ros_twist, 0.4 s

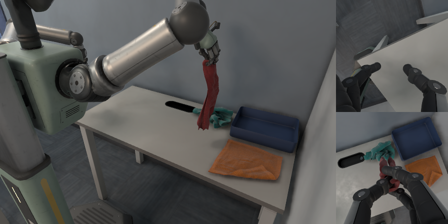R 559 -438 414, 43 -16 -89, -27 -96 5, 0, tips 0 -4 143, 23 -8 142, 0 13 150, -23 -5 143. L 457 302 135, 0 0 -100, 86 -51 0, 42, tips 0 31 145, 23 -103 129, 0 -29 147, -23 -103 129. Base. Camera -343 -773 726, 73 45 -52, 52 -85 -1

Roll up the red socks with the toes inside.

right_twist: {linear: {x: 0.000, y: 0.000, z: 0.000}, angular: {x: 0.00, y: 0.00, z: 0.00}}
right_gripper: {position: 0.000}
right_thumb: {thumb_x: 0.000, thumb_y: 0.000, thumb_z: 0.000}
right_index: {index_x: 0.000, index_y: 0.000, index_z: 0.000}
right_middle: {middle_x: 0.000, middle_y: 0.000, middle_z: 0.000}
right_ring: {ring_x: 0.000, ring_y: 0.000, ring_z: 0.000}
left_twist: {linear: {x: 0.000, y: 0.000, z: 0.000}, angular: {x: 0.00, y: 0.00, z: 0.00}}
left_gripper: {position: 0.042}
left_thumb: {thumb_x: 0.000, thumb_y: 0.000, thumb_z: 0.000}
left_index: {index_x: 0.000, index_y: 0.000, index_z: 0.000}
left_middle: {middle_x: 0.000, middle_y: 0.000, middle_z: 0.000}
left_ring: {ring_x: 0.000, ring_y: 0.000, ring_z: 0.000}
cmd_vel: {linear: {x: 0.000, y: 0.000}, angular: {z: 0.000}}
